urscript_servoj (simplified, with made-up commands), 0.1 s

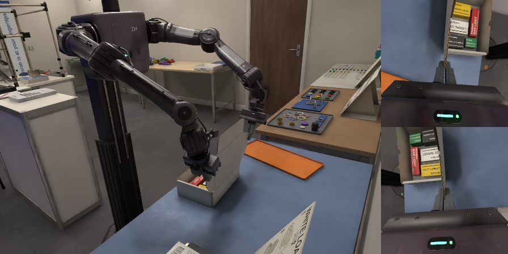R joints 81 17 -131 39 -36 50 -135, 613 -175 178, -10 44 -89, 99 1 -10, 2. L joints 82 18 -134 41 -33 50 -132, 612 179 180, -10 -44 -89, -99 0 11, 2. Torso joints 945. Base. Camera 1019 -807 675, -55 75 -38, 82 56 -7
right: servoj([1.4059, 0.3052, -2.2933, 0.6894, -0.6322, 0.8646, -2.3571])
right: rq_move(250)
left: servoj([1.4236, 0.3181, -2.3338, 0.7182, -0.5757, 0.8755, -2.2998])
left: rq_move(250)
set_torso([0.945])
set_base([0.000, 0.000, 0.0000])

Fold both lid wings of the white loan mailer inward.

right: servoj([1.4092, 0.3100, -2.2907, 0.6992, -0.6338, 0.8588, -2.3583])
right: rq_move(255)
left: servoj([1.4298, 0.3267, -2.3311, 0.7316, -0.5789, 0.8699, -2.3008])
left: rq_move(255)
set_base([0.000, 0.000, -0.0002])
